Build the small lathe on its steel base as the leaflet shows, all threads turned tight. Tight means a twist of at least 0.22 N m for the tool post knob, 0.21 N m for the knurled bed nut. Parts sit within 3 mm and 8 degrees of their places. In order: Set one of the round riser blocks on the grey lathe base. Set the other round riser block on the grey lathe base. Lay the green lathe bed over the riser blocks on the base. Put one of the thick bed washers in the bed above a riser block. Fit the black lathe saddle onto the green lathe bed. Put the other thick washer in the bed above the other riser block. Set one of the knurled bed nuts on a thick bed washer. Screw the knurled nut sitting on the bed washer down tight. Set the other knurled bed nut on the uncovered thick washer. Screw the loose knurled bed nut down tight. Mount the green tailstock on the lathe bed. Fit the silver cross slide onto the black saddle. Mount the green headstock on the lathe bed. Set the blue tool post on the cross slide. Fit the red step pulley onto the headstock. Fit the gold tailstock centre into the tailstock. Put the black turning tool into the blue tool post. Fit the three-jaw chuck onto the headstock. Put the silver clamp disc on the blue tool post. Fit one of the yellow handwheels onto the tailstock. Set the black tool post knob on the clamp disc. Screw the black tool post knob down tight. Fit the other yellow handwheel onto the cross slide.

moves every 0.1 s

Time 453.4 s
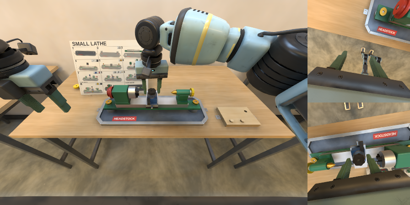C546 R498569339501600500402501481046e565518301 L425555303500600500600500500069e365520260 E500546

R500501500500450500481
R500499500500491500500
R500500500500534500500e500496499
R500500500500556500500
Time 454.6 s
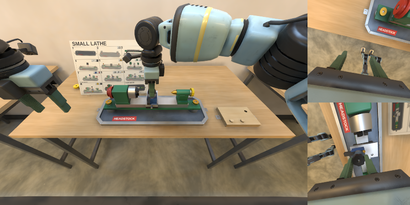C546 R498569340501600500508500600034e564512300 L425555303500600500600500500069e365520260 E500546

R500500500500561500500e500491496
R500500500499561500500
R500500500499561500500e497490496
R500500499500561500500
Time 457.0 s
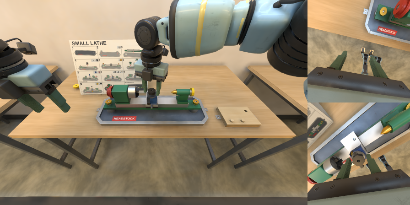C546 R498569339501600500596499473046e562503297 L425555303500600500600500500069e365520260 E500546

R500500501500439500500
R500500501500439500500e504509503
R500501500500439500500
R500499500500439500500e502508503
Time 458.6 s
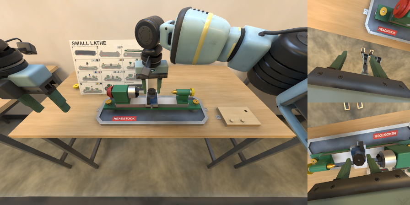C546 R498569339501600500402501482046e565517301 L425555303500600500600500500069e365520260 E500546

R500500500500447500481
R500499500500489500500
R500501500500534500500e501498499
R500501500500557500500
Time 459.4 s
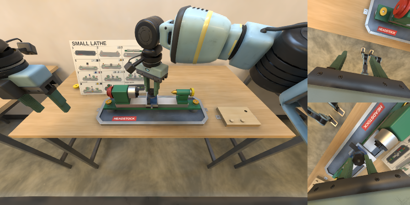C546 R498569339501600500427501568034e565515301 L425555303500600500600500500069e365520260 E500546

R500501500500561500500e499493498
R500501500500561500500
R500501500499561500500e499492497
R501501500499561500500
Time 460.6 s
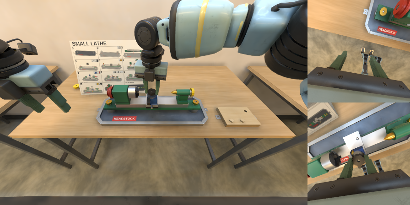C546 R499569339501600500596499470034e562505297 L425555303500600500600500500069e365520260 E500546

R500502500499561501500
R500502499500561500500e495488494
R500502499500561500500
R500502499500561500500e493488494
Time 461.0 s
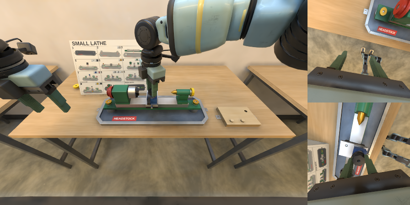C546 R499569339501600500537500407034e560500295 L425555303500600500600500500069e365520260 E500546

R500502500499556500500
R500502500499536500500
R500502499500514500500
hold
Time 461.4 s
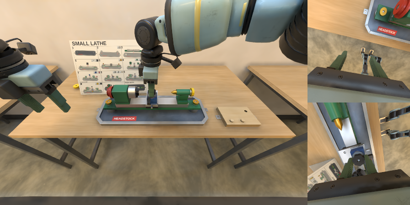C546 R498569339501600500493500400034e558497293 L425555303500600500600500500069e365520260 E500546

hold
hold
R500502500500474500511e502504502
R500502500500449500500
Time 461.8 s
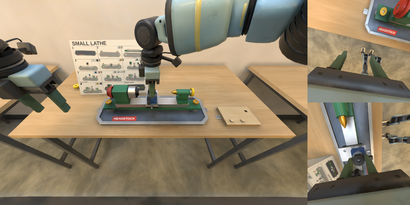C546 R499569339501600500518500402042e559497294 L425555303500600500600500500069e365520260 E500546

R500502500500438500500e507512507
R500500500500439500500
R500499500500439500500e506511505
R500500500500439500500
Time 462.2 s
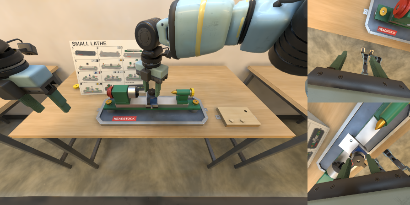C546 R499569339501600500588499453045e562503296 L425555303500600500600500500069e365520260 E500546

R500499500500439500500e504510504
R500500500500439500500
R500500500500439500500e502509504
R500500501500439500500
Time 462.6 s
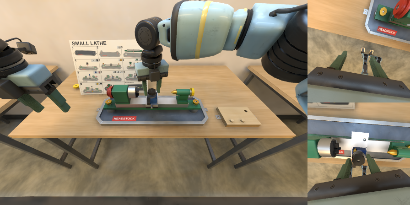C546 R498569339501600500592499540045e563507298 L425555303500600500600500500069e365520260 E500546

R500500500501439500500e502509504
R500501500500439500500
R500500500500439500500e502507502
R500500500500439500500
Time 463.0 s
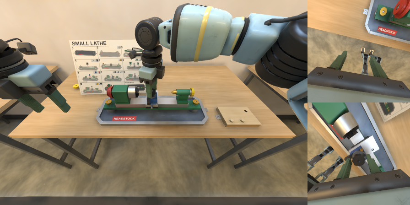C546 R499569339501600500526500596045e564511299 L425555303500600500600500500069e365520260 E500546

R500499500501439500500e502506502
R500500501501439500500
R500500500500439500500e501507502
R500501500500439500500
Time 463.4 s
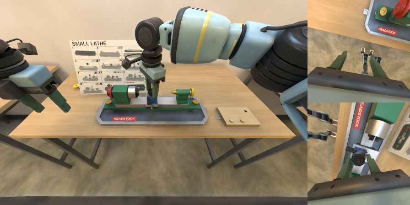C546 R498569339501600500441501581045e565515301 L425555303500600500600500500069e365520260 E500546

R500500500500439500500e501505501
R500501500500439500500
R500500500501439500500e500506502
R500500500501439500500
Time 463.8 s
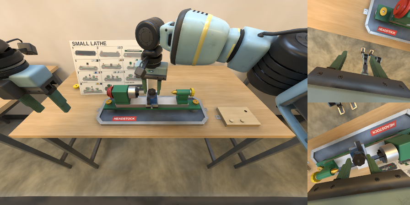C546 R498570339501600500400501504045e565518301 L425555303500600500600500500069e365520260 E500546

R500500500500439500500e500505501
R500500500500447500482
R500500500500489500500
R500500500500533500500e499495499
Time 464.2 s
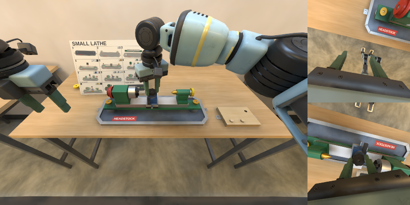C546 R498569339501600500407501464035e566520302 L425555303500600500600500500069e365520260 E500546

R500500500500556500500
R500500500500561500500e501494498
R500500500500562500490
R500500500500561500500e499492498
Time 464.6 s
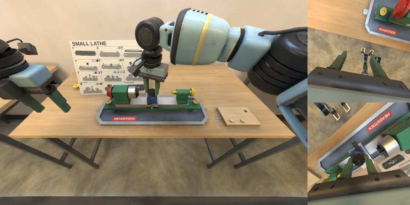C546 R498570339501600500413501550035e565517301 L425555303500600500600500500069e365520260 E500546

R500501500500561500500
R500501500500561500500e499493498
R500501500499561500500
R500501500499561500500e498493498
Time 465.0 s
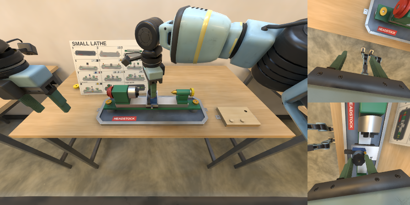C546 R499570340501600500484500599035e565514301 L425555303500600500600500500069e365520260 E500546

R500501500500561500500
R500501500500561500500e498491497
R500501500499561501500
R500501500499561500500e498492497
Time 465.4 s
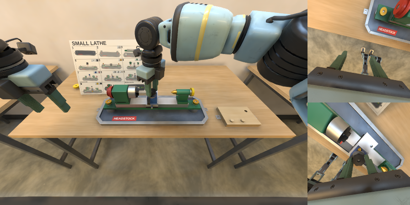C546 R499569339501600500568499574035e564510299 L425555303500600500600500500069e365520260 E500546

R500501500500561500500
R500501500500561500500e498490496
R500501500500561500500
R500501500500561500500e497489495
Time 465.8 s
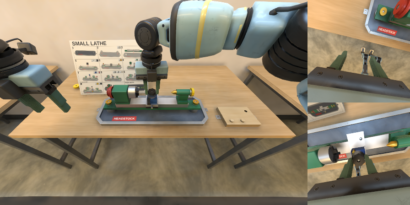C546 R499569339501600500600499493035e563506298 L425555303500600500600500500069e365520260 E500546

R500501500500561501500
R500501500500561500500e496489495
R500501500499561500500
R500501500500561500500e494488494
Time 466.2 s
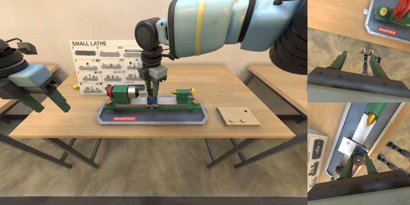C546 R498569339501600500557499418035e561502296 L425555303500600500600500500069e365520260 E500546

R500501500500561500500
R500501500500556500500e493488494
R500501499500536500500
hold
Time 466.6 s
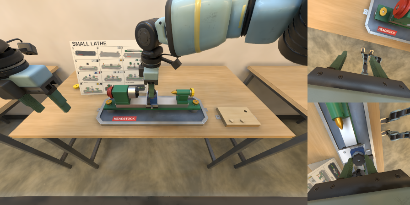C546 R498570339500600500495500400035e559498294 L425555303500600500600500500069e365520260 E500546

hold
hold
hold
R500501500499475500511
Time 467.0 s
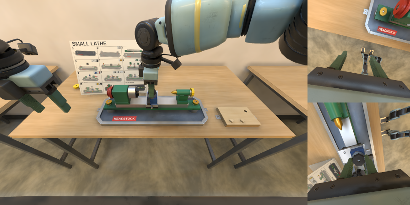C546 R498570339501600500498500400035e559497294 L425555303500600500600500500069e365520260 E500546

R500501500500450500500e505511506
R500501500500439500500
R500499500500439500500e506511505
R500499500500439500500
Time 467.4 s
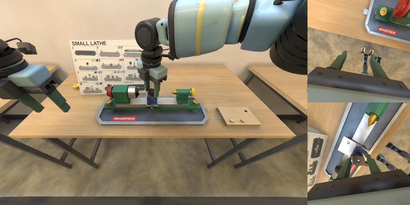C546 R498570339501600500576499435046e561502296 L425555303500600500600500500069e365520260 E500546

R500500500500439500500e505510504
R501501500500439500500
R500500500500438500500e504510504
R500500500500439500500
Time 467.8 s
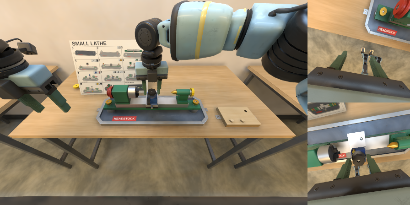C546 R498570339501600499598499519046e563507298 L425555303500600500600500500069e365520260 E500546

R500500500501439500500e503508503
R500500501500439500500
R500499500500439500500e501508503
R500500500500439500500
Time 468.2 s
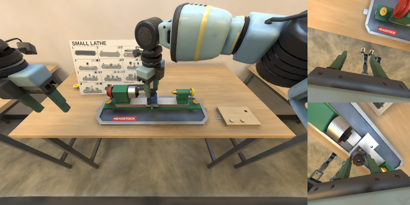C546 R498569339501600500547500588046e564511299 L425555303500600500600500500069e365520260 E500546

R500500500500439500500e502507502
R500501501500439500500
R500500501501439500500e501506502
R500501500500439500500
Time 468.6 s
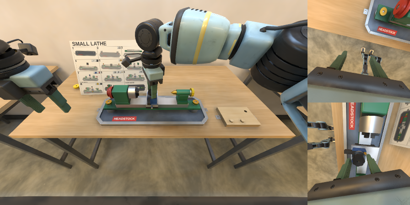C546 R498570339501600500459500591046e565514300 L425555303500600500600500500069e365520260 E500546

R500499500500439500500e502506501
R500500500500439500500
R500500500500439500500e501505501
R500500500500439500500
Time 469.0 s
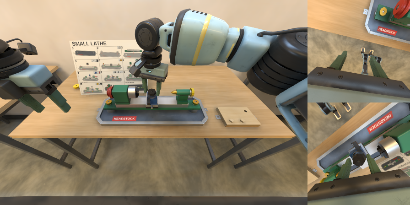C546 R498570340501600500403501525046e565518301 L425555303500600500600500500069e365520260 E500546

R500500500501439501500e501505502
R500501500501439501500
R500500500500447500481
R500500499500489499500e499499500
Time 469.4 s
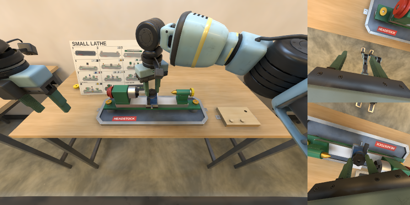C546 R498570339501600500413500451036e566520302 L425555303500600500600500500069e365520260 E500546

R499500500500534500500
R500500500500557500500e500493498 Le500499499
R500500500500561500500
R500500500500561500500e500493498
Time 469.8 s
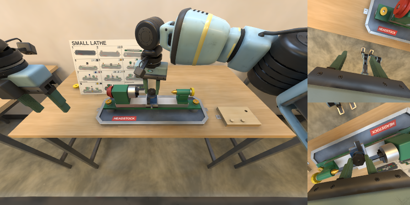C546 R498569339501600500404501528035e566517301 L425555303500600500600500500069e365519260 E500546

R500500500499561500500
R500500500499561500500e499493498
R500500500500561500500
R500500500500561500500e499493498
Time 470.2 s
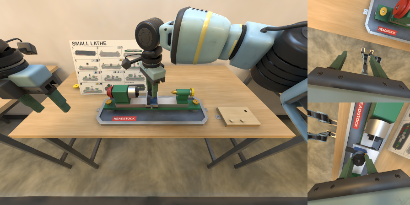C546 R498570339501600500462500592035e565515301 L425555303500600500600500500069e365519260 E500546

R500500500499561500500
R500500500499561500500e498490497
R500500500499561500500 Le499502500
R501500500499562500500
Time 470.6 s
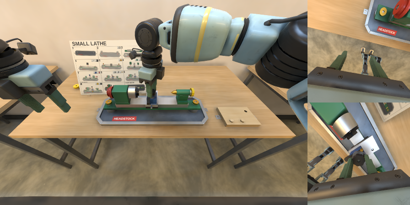C546 R498570339501600500549499587035e564511300 L425555303500600500600500500069e365519260 E500546

R501501500499561500500e500493497
R501501500499561500500
R500501500499561500500e497492497
R500501500499562500500
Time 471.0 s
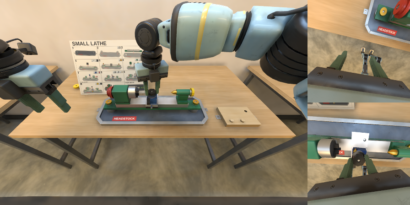C546 R498570339501600500599499516035e564508298 L425555303500600500600500500069e365520260 E500546

R500501500499561500500e497489495
R500501499500560500500
R501501499500562500500
R501501500500561500500e496489495
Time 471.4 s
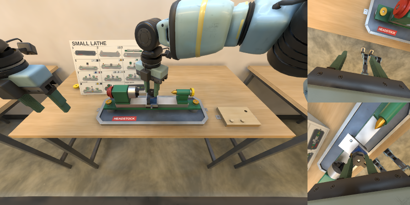C546 R498570339500600500574500433035e562504297 L425555303500600500600500500069e365520260 E500546

R500501500499561500500
R500501500499562500500e493488494
R501501499500557500500
R501501499500537500500
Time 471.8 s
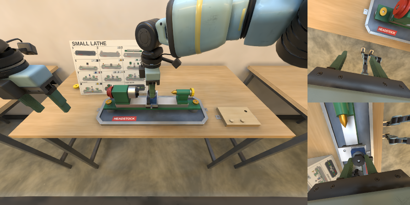C546 R498570339500600500502500400035e560499294 L425555303500600500600500500069e365520260 E500546

R500501499499515499490
hold
hold
R500501499500501500500
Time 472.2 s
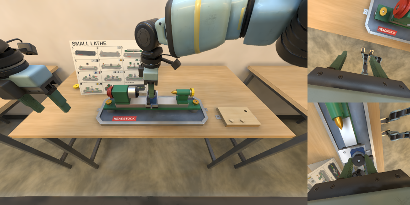C546 R498570339501600500496500400034e559498294 L425555303500600500600500500069e365520260 E500546

hold
hold
R500501499500501500513
hold
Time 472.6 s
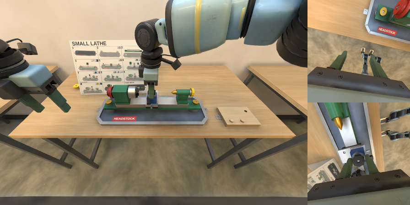C546 R498570339501600500496500400046e559498294 L425555303500600500600500500069e365520260 E500546

R500500500
hold
R500498500 L500500501500499500500
R500492500 L498501504501493500500
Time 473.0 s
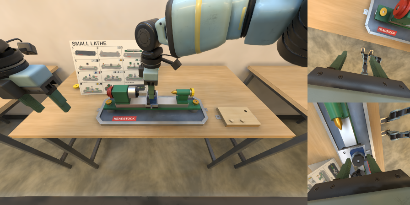C546 R498570339501600500496500400047e559498294 L425555304500600500600500502069e365520260 E500546

R502485499 L495503508502485499500
R511484497500498500500e510489494 L492505513503475499500
R524487494500495500500e524487492 L491506516504469498500
R539490490500491500500e539488491 L490506518504466497500
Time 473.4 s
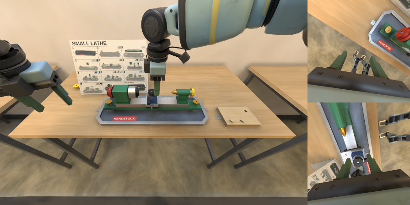C546 R506563337500600500500500400047e564494292 L422557309501600505592497539069e364521259 E500546

R550493486499489500500e553495491 L490506518504465497500
R555496485500488500500e559503490 L490506518504465497500
R556498485500488500500 L490506518504466496500
R555499485500488500500e558512485 L489506518504466495500
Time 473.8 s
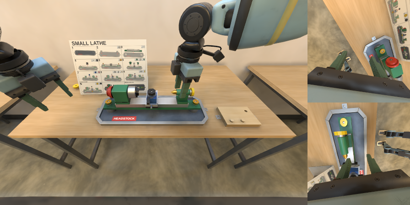C546 R529561331500600500518500402047e588494287 L417560317501599511560490579069e363522258 E500546

R555498485500488500500 L489505518504466495500
R556499485499487500500e553518479 L490506518504466495500
R555499485499488500500e549521477 L490507518504466494500
R552499486500489500500 L489506518504466493500
